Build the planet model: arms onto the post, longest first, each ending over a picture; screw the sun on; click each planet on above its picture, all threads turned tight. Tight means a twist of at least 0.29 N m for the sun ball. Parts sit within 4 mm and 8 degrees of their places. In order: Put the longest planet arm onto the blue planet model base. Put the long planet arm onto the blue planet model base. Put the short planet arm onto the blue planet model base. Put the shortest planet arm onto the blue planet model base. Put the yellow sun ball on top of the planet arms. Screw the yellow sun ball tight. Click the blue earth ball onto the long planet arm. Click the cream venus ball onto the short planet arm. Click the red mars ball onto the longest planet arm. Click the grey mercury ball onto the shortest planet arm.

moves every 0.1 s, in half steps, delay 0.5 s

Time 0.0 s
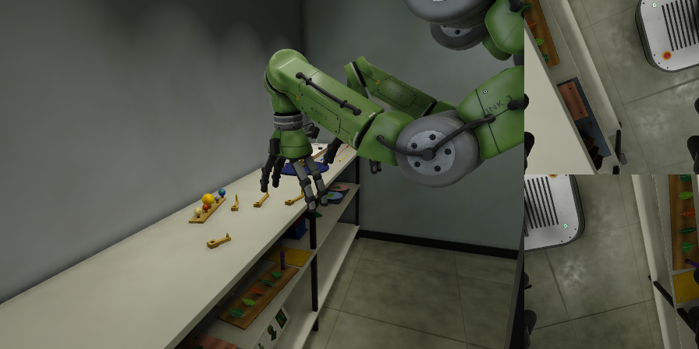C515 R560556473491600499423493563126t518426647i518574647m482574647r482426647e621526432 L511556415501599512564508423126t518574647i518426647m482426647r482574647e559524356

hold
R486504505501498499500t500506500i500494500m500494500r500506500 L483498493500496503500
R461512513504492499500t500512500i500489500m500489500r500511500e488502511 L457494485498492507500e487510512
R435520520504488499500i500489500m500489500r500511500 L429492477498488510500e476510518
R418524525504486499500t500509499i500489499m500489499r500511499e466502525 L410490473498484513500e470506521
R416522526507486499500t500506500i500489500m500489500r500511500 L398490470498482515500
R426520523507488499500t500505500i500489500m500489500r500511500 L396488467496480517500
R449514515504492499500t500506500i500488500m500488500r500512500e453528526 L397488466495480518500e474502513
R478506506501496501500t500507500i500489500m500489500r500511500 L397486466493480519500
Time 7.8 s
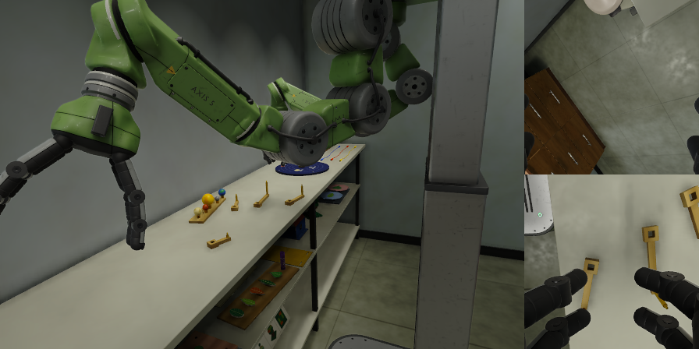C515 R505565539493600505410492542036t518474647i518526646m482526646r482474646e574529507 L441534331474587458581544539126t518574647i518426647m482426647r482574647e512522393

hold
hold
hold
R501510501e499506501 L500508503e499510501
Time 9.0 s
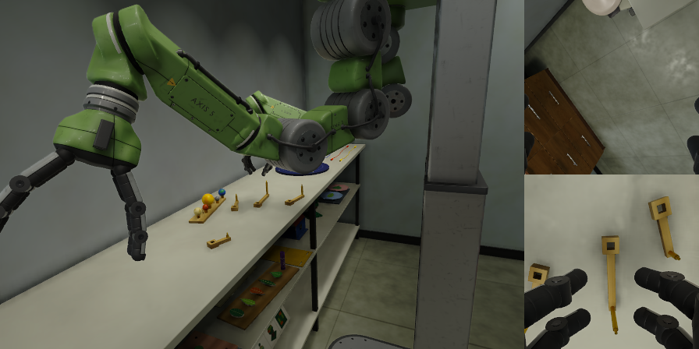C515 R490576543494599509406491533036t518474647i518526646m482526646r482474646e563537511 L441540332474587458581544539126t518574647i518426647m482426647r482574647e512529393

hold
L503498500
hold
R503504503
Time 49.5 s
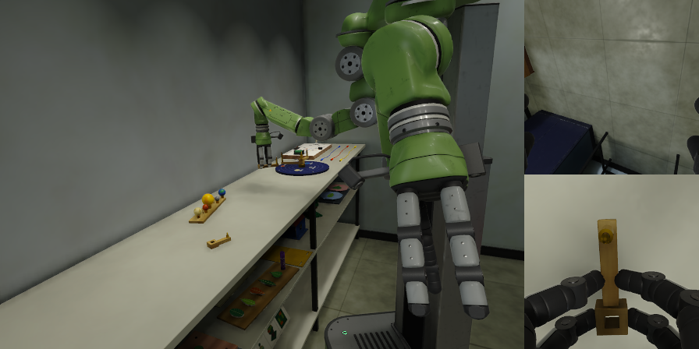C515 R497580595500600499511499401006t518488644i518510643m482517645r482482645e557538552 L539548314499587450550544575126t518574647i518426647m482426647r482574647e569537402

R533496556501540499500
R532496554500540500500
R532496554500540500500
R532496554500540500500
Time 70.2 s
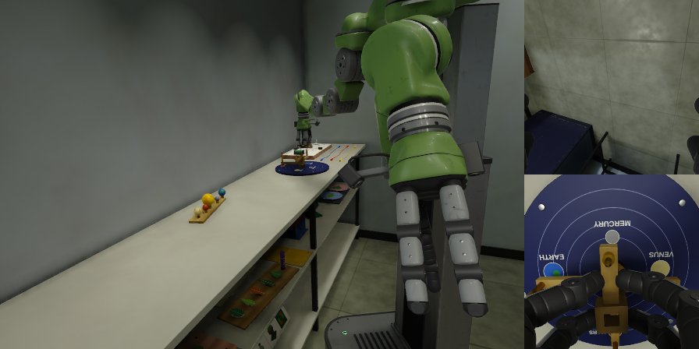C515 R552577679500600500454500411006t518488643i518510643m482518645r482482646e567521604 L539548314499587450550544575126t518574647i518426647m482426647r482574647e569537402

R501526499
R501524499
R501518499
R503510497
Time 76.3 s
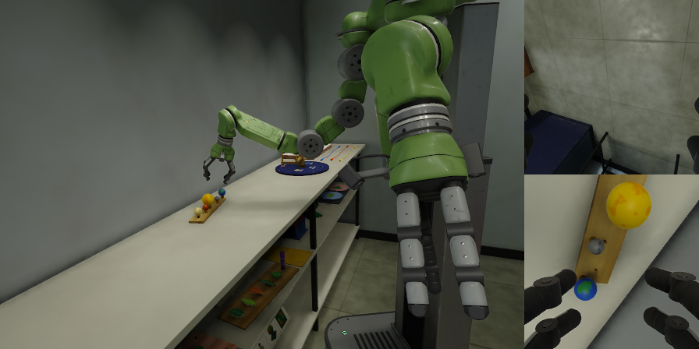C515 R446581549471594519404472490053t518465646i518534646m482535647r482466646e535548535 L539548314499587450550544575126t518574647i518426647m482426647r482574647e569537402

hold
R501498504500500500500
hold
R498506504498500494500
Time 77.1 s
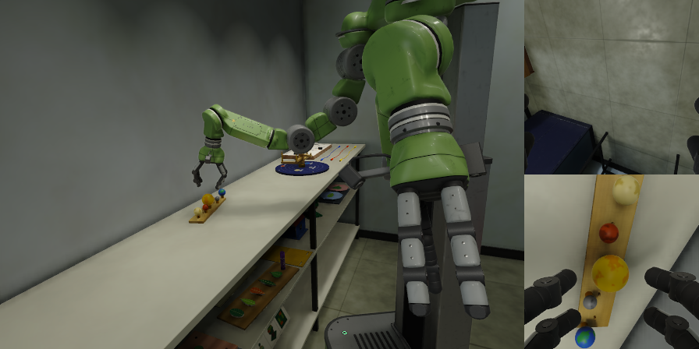C515 R442581536478597513403478499053t518465646i518534646m482535647r482466646e529544531 L539548314499587450550544575126t518574647i518426647m482426647r482574647e569537402

R489534515488504481500
R495534510494502490500
R500532506497502497500
R504532502
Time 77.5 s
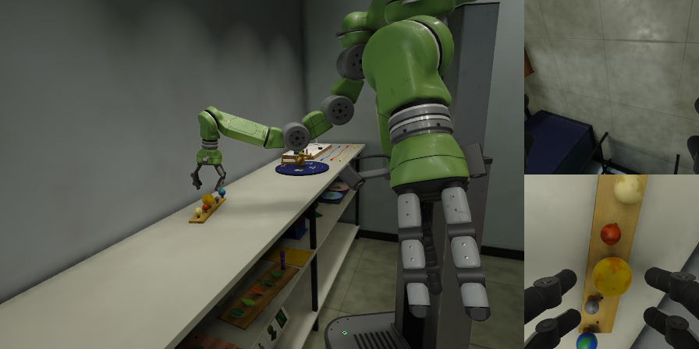C515 R440585537488599507401488502053t518465646i518534646m482535647r482466646e521538534 L539548313499587450550544575126t518574647i518426647m482426647r482574647e569537402

R503526500499500501500
R503520500
hold
hold
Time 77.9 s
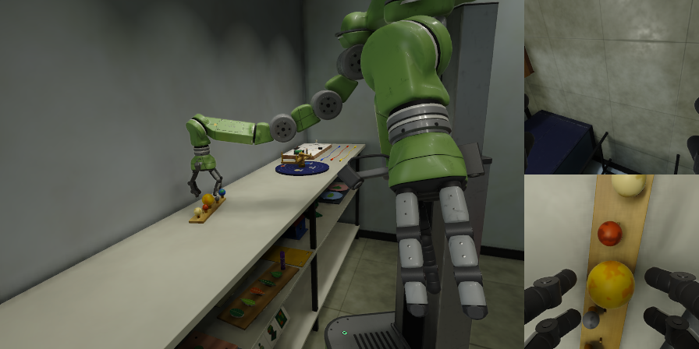C515 R438591540500600501400500504053t518465646i518534646m482535647r482466646e515533537 L539548314499587450550544575126t518574647i518426647m482426647r482574647e569537402

hold
hold
hold
hold
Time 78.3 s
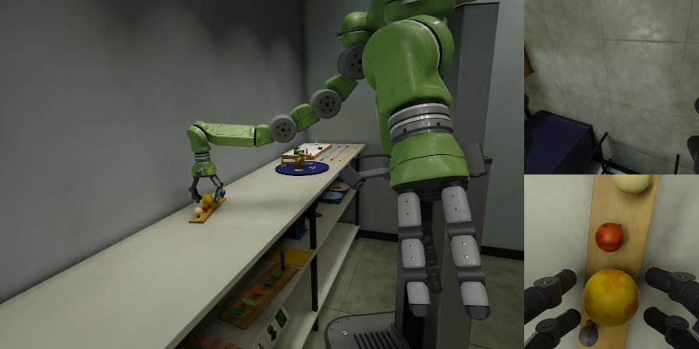C515 R438598540500600500400500505053t518465646i518534646m482535647r482466646e516535537 L539548314499587450550544575126t518574647i518426647m482426647r482574647e569537402

R501500504
hold
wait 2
R504500502t500505500i500495500m500494500r500505500
R506500500t500511500i500489500m500489500r500511500
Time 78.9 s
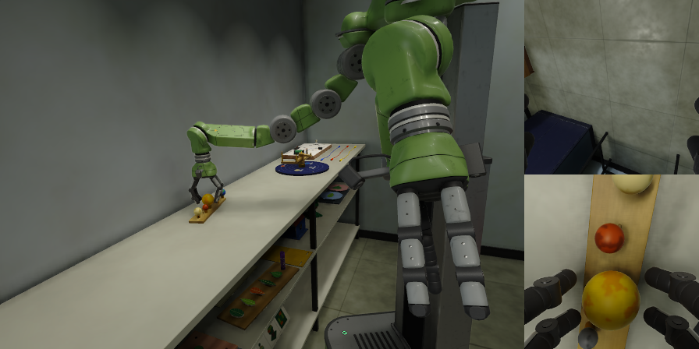C515 R438598540500600500400500504053t518465646i518534646m482535647r482466646e516535537 L539548314499587450550544575126t518574647i518426647m482426647r482574647e569537402

Rt500512500i500488500m500488500r500512500
R503500500t500502500i500499500m500498500r500501500
Rt500506498i500491498m500490497r500509498
Rt500502500i500498500m500498500r500502500
Rt500504500i500496500m500496500r500504500
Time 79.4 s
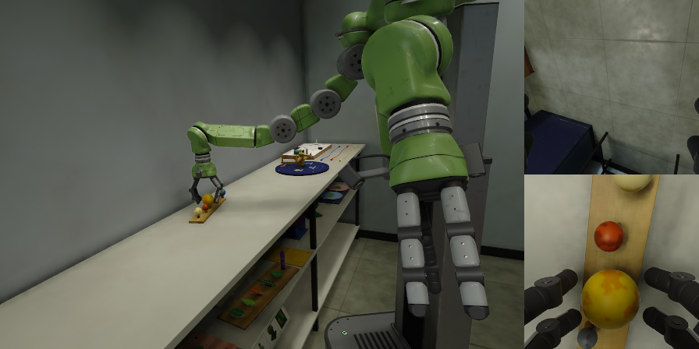C515 R438598540500600500400500505049t518467647i518533646m482533647r482467646e516535537 L539548314499587450550544575126t518574647i518426647m482426647r482574647e569537402

Rt500501500i500497500m500498500r500502500
Rt500509497i500485495m500486495r500514495
Rt500516494i500475490m500476490r500524490
Rt500518493i500473488m500475489r500526489
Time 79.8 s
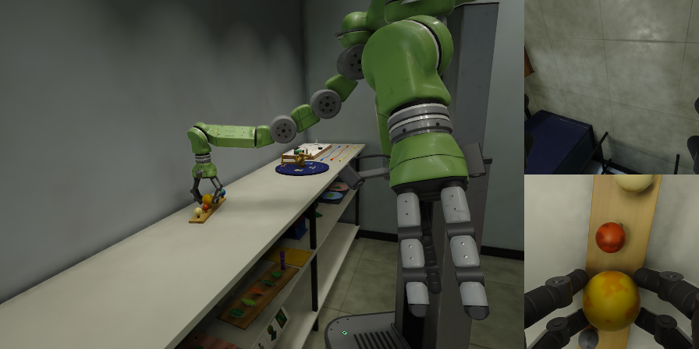C515 R438598540500600500400500505029t518477646i518523646m482521645r482477646e516535537 L539548314499587450550544575126t518574647i518426647m482426647r482574647e569537402

R503496503i500476490m500479491r500523490
R504484504t499515494i500478491m500481493r500521492
R507468507500498500500t499513495i500480492m500483494r500519493
R513448518500492500500t499512495i500481492m500484494r500518493
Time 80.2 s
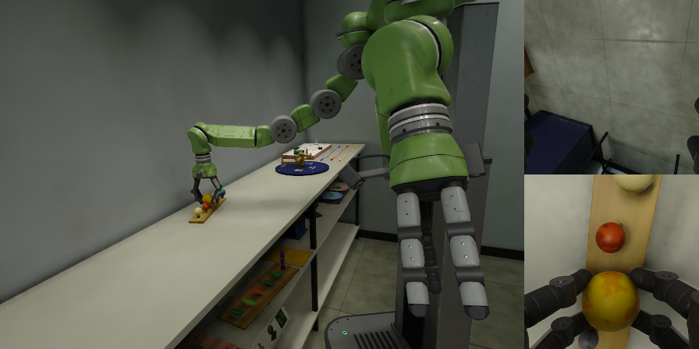C515 R438598540500600500400500505024t519479646i518520645m482518645r482480645e516535537 L539548314499587450550544575126t518574647i518426647m482426647r482574647e569537402

R525434531500484500500i500482493
R539432551500476500500t499511496m500485495r500517494
R551440567500470500500
R560456580499466499500
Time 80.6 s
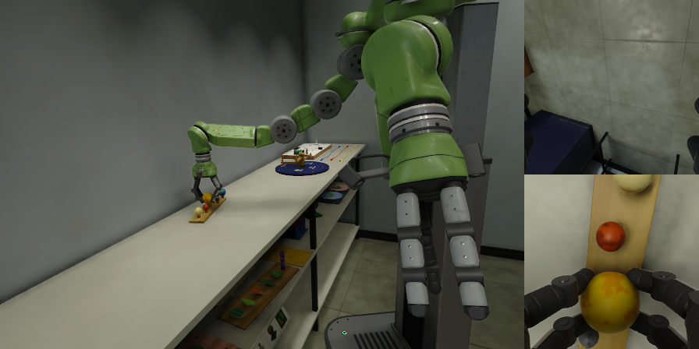C515 R439597540500600500400500504023t519480645i518519645m482517645r482481645e516535537 L539548314499587450550544575126t518574647i518426647m482426647r482574647e569537402

R564470585500462497500
R567482588500460497500
R568490589500460497500i500483494m500486495
R568494589500460497500
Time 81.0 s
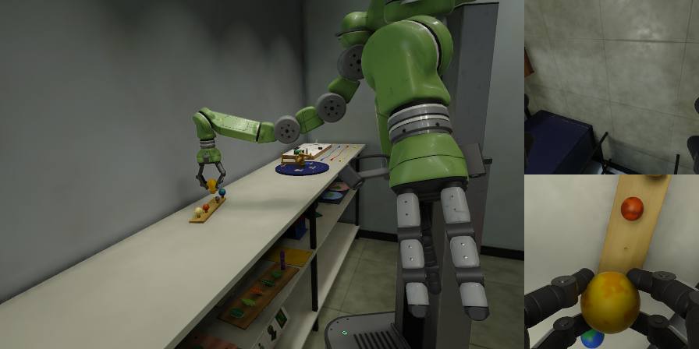C515 R446583549499600500401499489023t519480645i518519645m482518645r482481645e522536541 L539548314499587450550544575126t518574647i518426647m482426647r482574647e569537402

R570494591501458499500
R568492589500458500500
R568492589500460500500m501487495r501516494
R568492589501460499500
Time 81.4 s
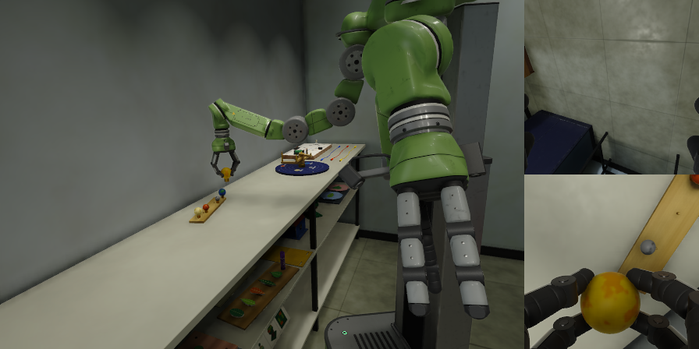C515 R459578566500600500407499463023t519480645i518519645m482518645r482481645e531537548 L539548314499587450550544575126t518574647i518426647m482426647r482574647e569537402

R568492589501460499500r501516494
R567492588501460499500r501516494
R567492588501460499500r501516494
R567492588501460499500i501483493r501516494
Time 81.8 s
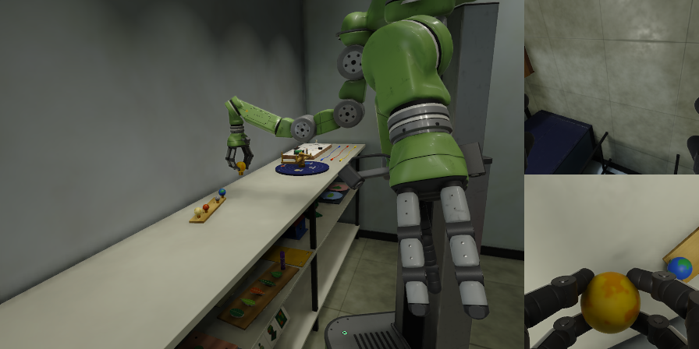C515 R473577584499600500422499438023t519480645i518519645m482518645r482481645e540537553 L539548314499587450550544575126t518574647i518426647m482426647r482574647e569537402

R567492588500460500500
R567492588500460500500
R567492588501460499500
R567490588501460499500
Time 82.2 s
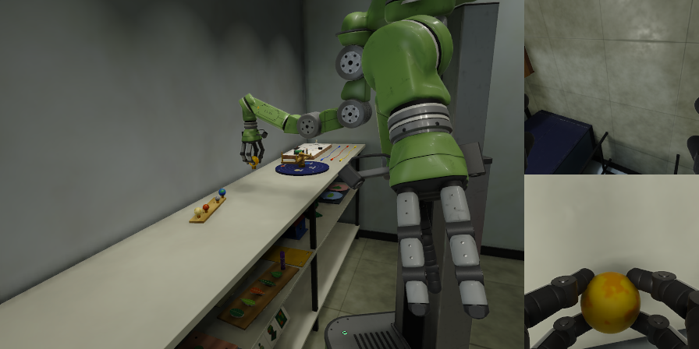C515 R486576602500600500443500418023t519480645i518520645m482518645r482481645e547535559 L539548314499587450550544575126t518574647i518426647m482426647r482574647e569537402

R569492586500460500500
R567492588500458500500
R567492588501458499500i501483494m501487496r501516494
R567490588503460500500
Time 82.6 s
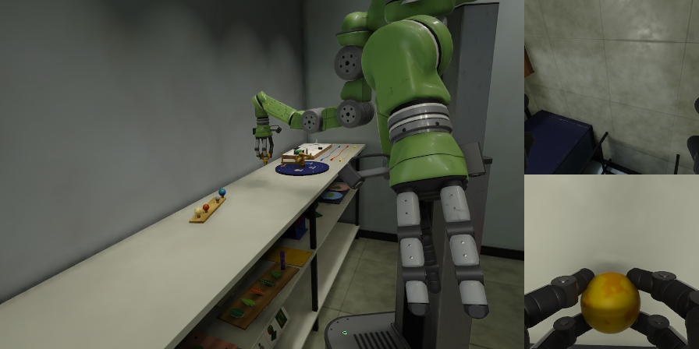C515 R498574618499600499465499406023t519480645i518519645m482518645r482481645e550532564 L539548314499587450550544575126t518574647i518426647m482426647r482574647e569537402

R567490585503460500500
R569490586503460500500
R567490585500460500500
R567492585500460500500t499510496i501483493m501488496r501515494
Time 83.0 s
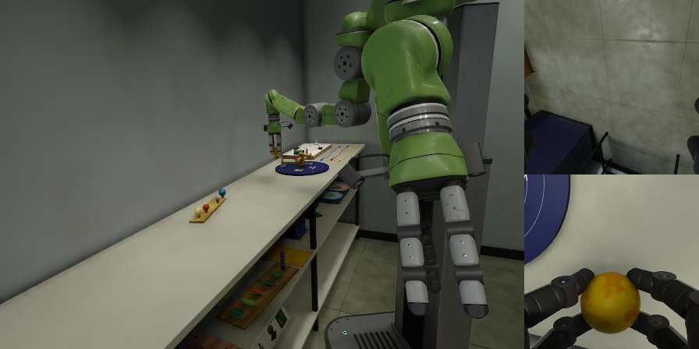C515 R512573636500600499493499400023t519480645i518519645m482518645r482481645e554528573 L539548314499587450550544575126t518574647i518426647m482426647r482574647e569537402

R566492586503460500500i501484493m501488496r501515494
R566496586503460500500i501484493m501488496r501515494
R566496583503462500500i501483493m501487496r501516494
R559498573501466501500t499511496i501482493m501486495r501517493e519474558 Le500498500
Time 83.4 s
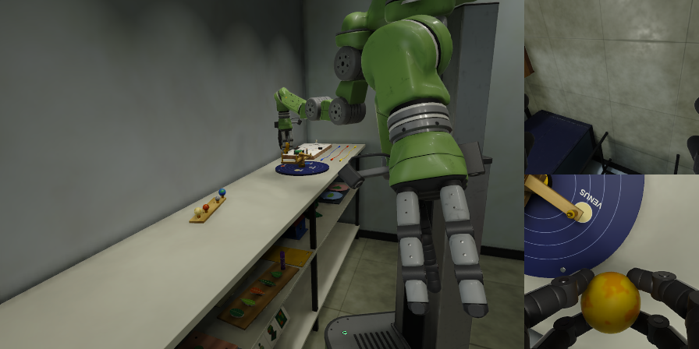C515 R527571656500600499525499403023t519480645i518520645m482518645r482481645e558520587 L539548314499587450550544575126t518574647i518426647m482426647r482574647e569537402

R547498560501466501500t499512496i501481493m501485495r501518493e517484549 Le500496500
R528498534503446500500i501481493m501485495r501518493e510496529 Le501496501
R509496513503422500500i501481493m501485495r501518493e502502509 Le501496501
R501498499503408500500i501481493m501485495r501517493
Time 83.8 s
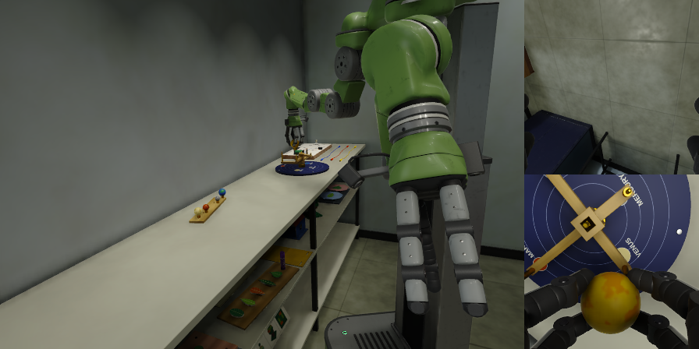C515 R541571674500600499551499414023t519480645i518520645m482518645r482481645e562512600 L539548314499587450550544575126t518574647i518426647m482426647r482574647e569537402

R500496497501404501500i501482493m501486495r501517493e499502499 Le500498500
R500498497500404500500t499511496i501482493m501486496r501516494
R501498499500404500500i501482493m502487496r501516494
R501498499500404500500i501482493m502487496r501516494
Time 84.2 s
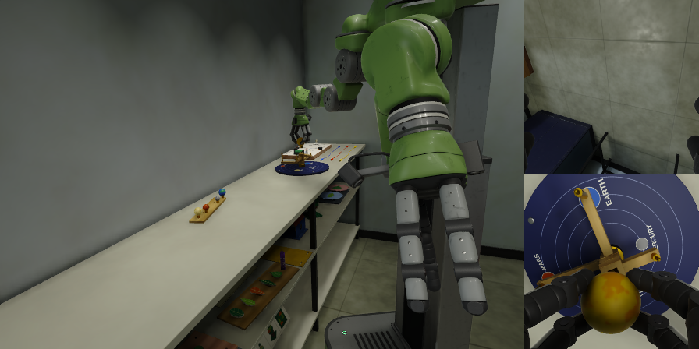C515 R547571682500600499579500439023t519480645i518520645m482518645r482481645e564510607 L539548314499587450550544575126t518574647i518426647m482426647r482574647e569536402

R503498497501406501500i502483493m502487495r502516494
R501496499501406501500t499510496i502483493m502487495r502515494
R503498497500410500500i502483493m502487495r502515494
R501496499500442500500i502483493m502488496r502515494
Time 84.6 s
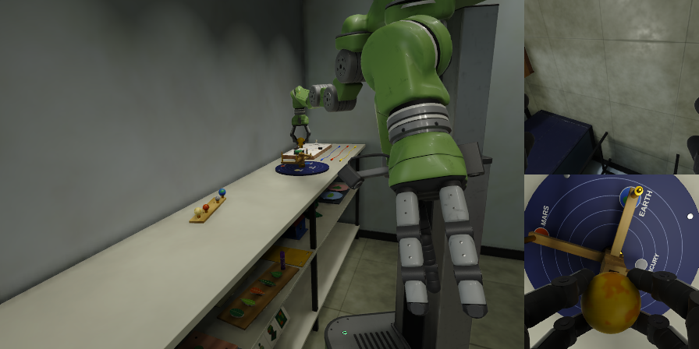C515 R547571682500600500600500503023t519480645i518520645m482518645r482481645e564509607 L539548314499587450550544575126t518574647i518426647m482426647r482574647e569536402

R503498497500476500500t499511496i502482493m502487496r502516494
R501496499t499512496i502481493m502486495r502517493
Ri502481493m502485495r502518493
Ri502481493m502485495r502517493
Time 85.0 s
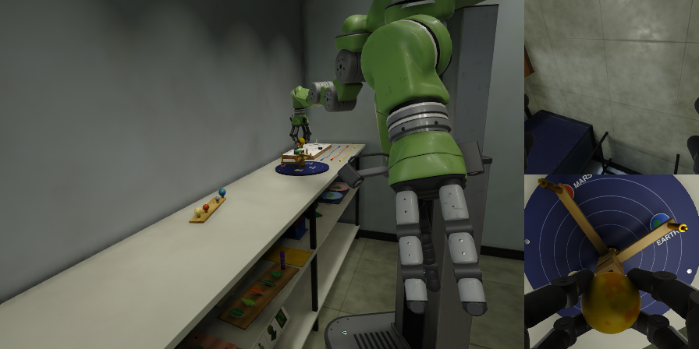C515 R547571682500600500577500564023t519480645i518520645m482518645r482481645e564506607 L539548314499587450550544575126t518574647i518426647m482426647r482574647e569536402

Ri502481492m502486495r502517493
R502496496t499511496i502482493m502486496r502517494
Ri502482493m502487496r502516494
Ri502482493m502487496r502516494
R503498497i502483493m502487495r502516494
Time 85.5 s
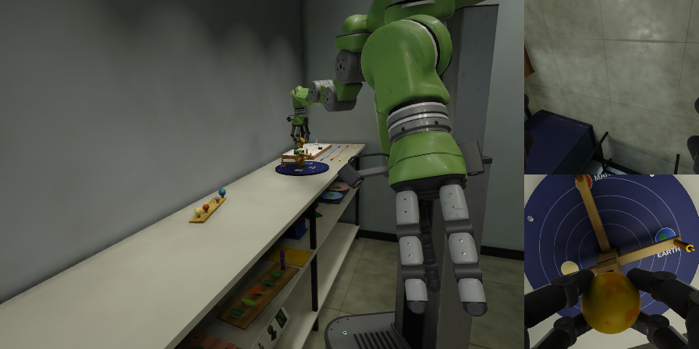C515 R547571682500600500570500571023t519480645i518520645m482518645r482481645e564505606 L539548314499587450550544575126t518574647i518426647m482426647r482574647e569536402

Ri502483493m502487495r502516494
Rt499510496i502483493m502487496r502516494
R503506497i502483493m502488496r502516494
R504520496t499511496i502483493m502487496r502516494e500526500 Le500498500
R504530496i502482493m502487495r502516493e501536499 Le500496500
R503526497i502482493m502486495r502517493
R501516499i502482493m502486495r502517493
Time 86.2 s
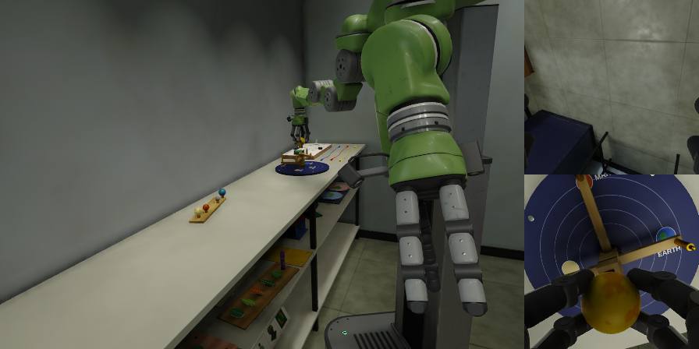C515 R547571682500600500570500571023t519480645i518520645m482518645r482481645e564505606 L539548314499587450550544575126t518574647i518426647m482426647r482574647e569536402

R501512499i502482493m502486496r502517494
R501508499i502482493m502486496r502517494
Ri502482493m502487496r502517494
R501500499i502482493m502487495r502517493
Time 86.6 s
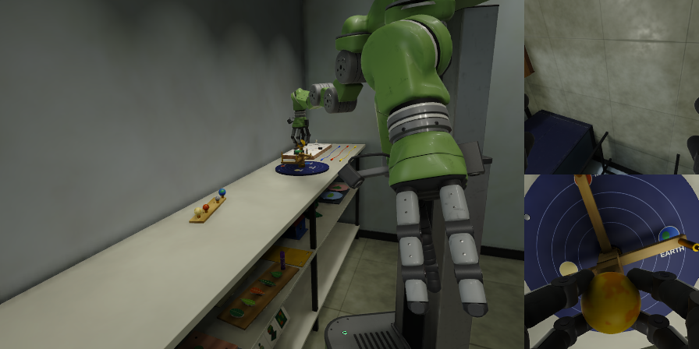C515 R547575681500600500570500571023t519480645i518520645m482518645r482481645e564510606 L539548314499587450550544575126t518574647i518426647m482426647r482574647e569536403

Ri502482493m502487495r502516493
Ri502483493m502487495r502516493
R501500499499524501500i502483493m502487495r502516493
R501500499499568501500i502482493m502487496r502516494
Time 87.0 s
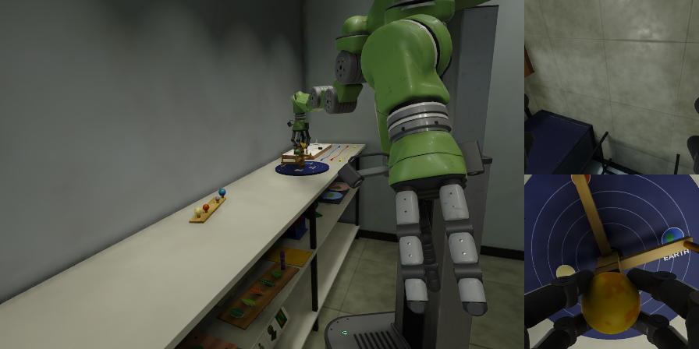C515 R547578681500600500570500571023t519480645i518519645m482518646r482481645e564511606 L539548314499587450550544575126t518574647i518426647m482426647r482574647e569536403

R501500499500602500500i502482493m502487495r502517493
R501500499501614499500i502482493m502486495r502517493
R501500499500616500500i502482493m502486495r502517493
R503500500500616500500i502482493m502486495r502517493
R503500500500616500500i502482493m502486495r502517493
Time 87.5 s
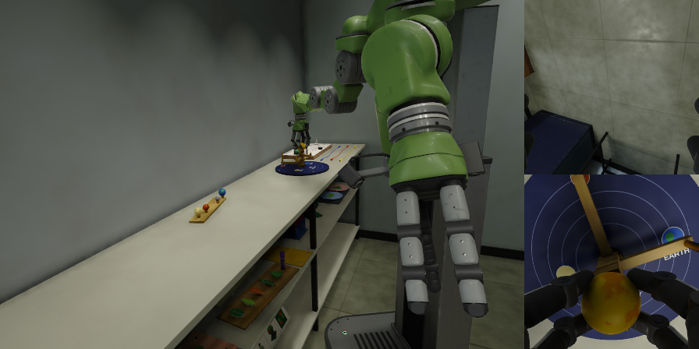C515 R547578681500600500574500567023t519480645i518520645m482518645r482481645e564512606 L539548314499587450550544575126t518574647i518426647m482426647r482574647e569536403

R503500500500616500500i502482493m502486495r502517493
R503500500500616500500i502482493m502486495r502517493
R503500500499616499500i502482493m502486495r502517493
R503500500499616499500i502482493m502486495r502517493
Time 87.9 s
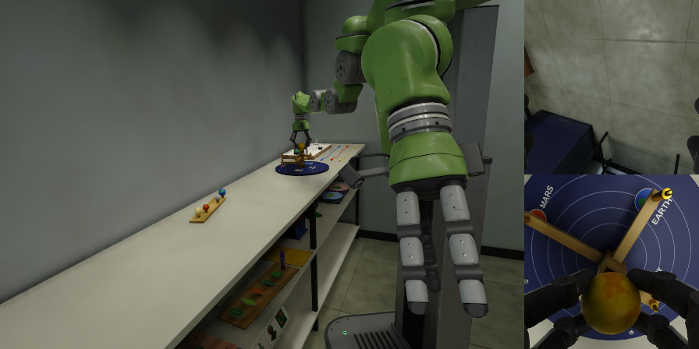C515 R547578681500600500599500488023t519480645i518519645m482518645r482481645e564516606 L539548314499587450550544575126t518574647i518426647m482426647r482574647e569536403

R503500500500616500500i502482493m502486495r502517493
R504500499500616500500i502482493m502486496r502517494
R504500499500616500500i502481492m502486495r502517493
R504500499500614500500i502482493m502486495r502517493
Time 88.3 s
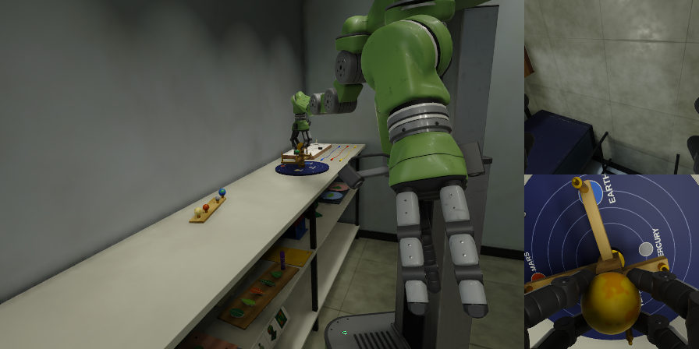C515 R547578681500600500559500419023t519480645i518519645m482518645r482481645e564519606 L539548314499587450550544575126t518574647i518426647m482426647r482574647e569536403

R504500499500614500500i502482493m502486495r502517493
R504500499500616500500i502482493m502486495r502517494
R504500499500616500500i502482493m502486495r502517494
R504500499500616500500i502482493m502486495r502516494
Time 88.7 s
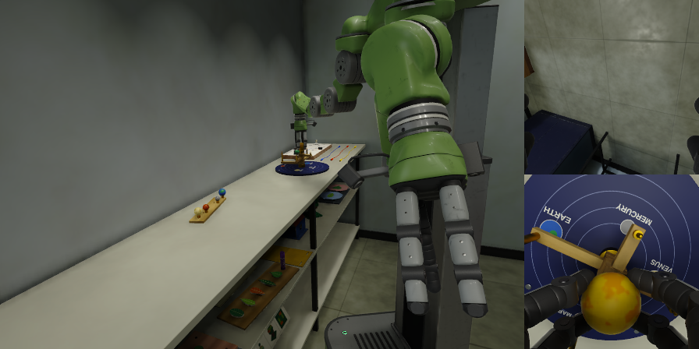C515 R547578681500600500481500402023t519480645i518519645m482518646r482481645e564522606 L539548314499587450550544575126t518574647i518426647m482426647r482574647e569536403

R504500499500616500500i502482493m502486495r502516493
R503500497499616499500i502482493m502486495r502516493
R503500497500616500500i502482493m502486495r502516494
R503500497500616500500i502482493m502486495r502516494
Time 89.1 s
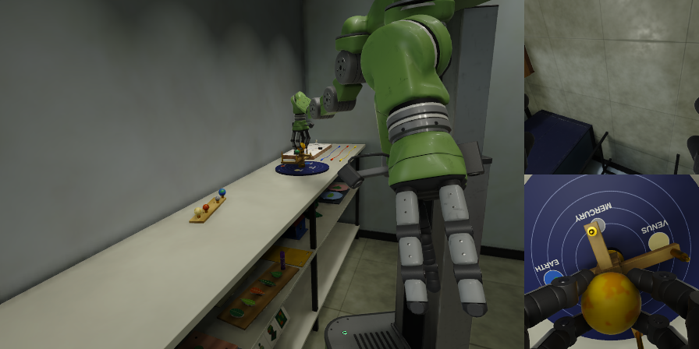C515 R547578681500600500421500438023t519480645i518520645m482518646r482481645e564523606 L539548314499587450550544575126t518574647i518426647m482426647r482574647e569536403

R503500497500616500500i502482493m502487495r502516494
R503500497500616500500i502482493m502486495r502516494
R503500497500616500500i502482493m502486495r502516494
R503500497500616500500i502482492m502486495r502516493
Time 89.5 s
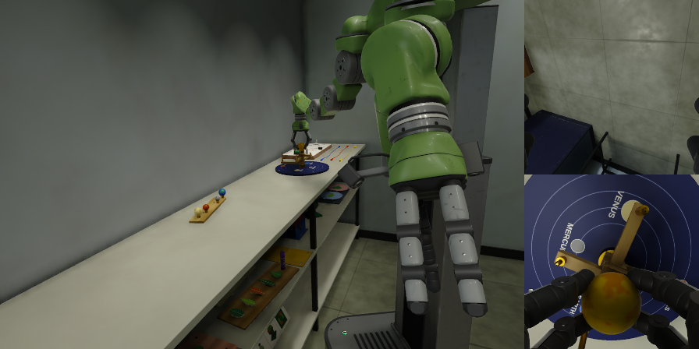C515 R547578681500600500401500515023t519480645i518520645m482518646r482481645e564524607 L539548314499587450550544575126t518574647i518426647m482426647r482574647e569536403

R503500497500616500500i502482492m502486495r502516493
R503500497500592500500i502482492m502486495r502516493
R501498499500548500500t499511496i502481493m502486495r502517494
R501498499t499512495i502480492m502485494r502517493
